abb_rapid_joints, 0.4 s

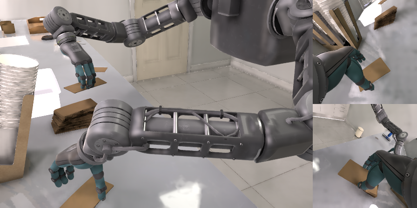R joints 54 34 -41 82 94 -100 -71, 538 -179 121, -2 1 -100, -33 94 2, 52, tips 15 12 124, 21 77 126, 4 81 125, -12 74 122. L joints 53 45 -54 80 85 -60 -35, 627 237 45, 2 -2 -100, -57 82 -3, 85, tips 14 4 124, 21 -97 125, 4 -97 125, -12 -97 122. Torso joints 389. Base. Camera 663 710 472, -36 -82 -45, -91 40 0
T_ROB_R: MoveAbsJ [54.2,34.4,-41.1,81.5,93.7,-99.6,-71.0], vmax, fine, tool0;
T_ROB_R: g_MoveTo 52.0;
T_ROB_R: Set_thumb [14.6,12.0,124.1];
T_ROB_R: Set_index [21.2,77.4,125.7];
T_ROB_R: Set_middle [4.0,80.6,125.5];
T_ROB_R: Set_ring [-12.4,74.0,121.8];
T_ROB_L: MoveAbsJ [53.3,45.4,-53.7,79.8,85.1,-60.1,-34.9], vmax, fine, tool0;
T_ROB_L: g_MoveTo 85.4;
T_ROB_L: Set_thumb [14.5,3.5,124.2];
T_ROB_L: Set_index [21.0,-96.6,125.5];
T_ROB_L: Set_middle [4.0,-97.1,125.4];
T_ROB_L: Set_ring [-12.4,-97.4,121.6];
Set_torso [389.4];
Set_base [0.0,0.0,0.0];

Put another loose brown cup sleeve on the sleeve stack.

T_ROB_R: MoveAbsJ [56.4,25.7,-44.7,67.5,88.3,-94.8,-77.3], vmax, fine, tool0;
T_ROB_R: g_MoveTo 37.1;
T_ROB_R: Set_thumb [15.3,22.4,123.6];
T_ROB_R: Set_index [21.1,71.9,125.2];
T_ROB_R: Set_middle [4.0,76.9,124.8];
T_ROB_R: Set_ring [-12.4,73.9,121.8];
T_ROB_L: MoveAbsJ [51.5,45.9,-56.5,80.3,81.8,-54.2,-29.0], vmax, fine, tool0;
T_ROB_L: g_MoveTo 85.2;
T_ROB_L: Set_thumb [14.5,3.4,124.3];
T_ROB_L: Set_index [21.0,-96.8,125.5];
T_ROB_L: Set_middle [4.1,-97.2,125.4];
T_ROB_L: Set_ring [-12.4,-97.4,121.5];
Set_base [-0.2,0.0,0.0];
